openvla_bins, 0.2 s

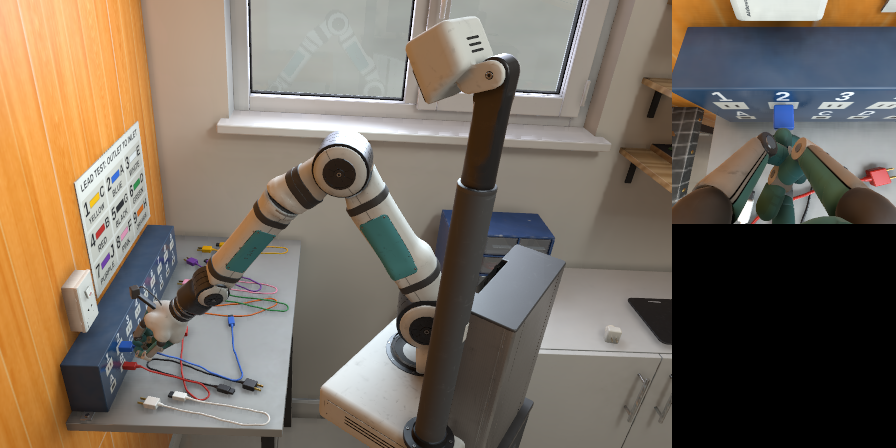R -452 277 1216, -75 58 32, 54 25 81, 13, tips 0 24 107, -22 9 81, 2 9 137, 5 -8 128, -10 1 137. Base. Camera 944, 5 -88 -48

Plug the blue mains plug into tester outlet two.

128 128 128 128 128 128 44 128 128 128 128 128 128 143 137 140 128 128 128 110 119 141 128 128 128
